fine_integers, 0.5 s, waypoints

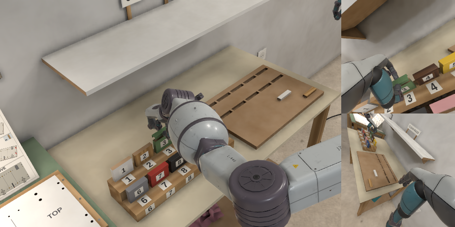R 508 -531 1081, 0 0 -100, 83 55 0, 119, tips 21 -14 152, 30 130 154, 6 130 155. L 807 396 915, 2 0 -100, -100 7 -2, 5, tips 24 -39 133, 27 -75 135, 9 -55 78. Base. Camera 98 1066 1824, 53 -55 -64, -75 -66 -7
50755,-53088,108086,14884,27643,66,11900,2133,-1361,15190,2992,12961,15359,576,13027,15451,80720,39572,91518,-21363,22814,-279,545,2439,-3915,13291,2721,-7456,13498,877,-5545,7840,0,0,0

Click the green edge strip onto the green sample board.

50762,-53090,108074,14885,27646,66,11900,2124,-1353,15192,2996,12954,15362,572,13023,15453,80803,39529,90954,-21382,22806,-179,0,2514,-4331,13132,2769,-7013,13314,877,-5505,7910,2,3,0
